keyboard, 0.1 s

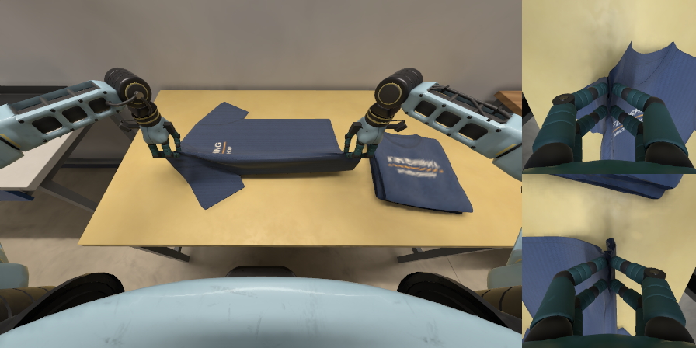R 301 442 363, 0 100 0, 0 0 -100, 2, tips 18 -9 129, 19 9 129, -19 8 129, -19 -10 129. L -291 442 364, 0 100 -1, 0 1 100, 2, tips 18 10 129, 19 -8 129, -19 -8 129, -19 8 129. Base. Head 0 57. Camera 570, 0 84 54, 100 0 0

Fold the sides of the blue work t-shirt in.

R> x2 L> x2
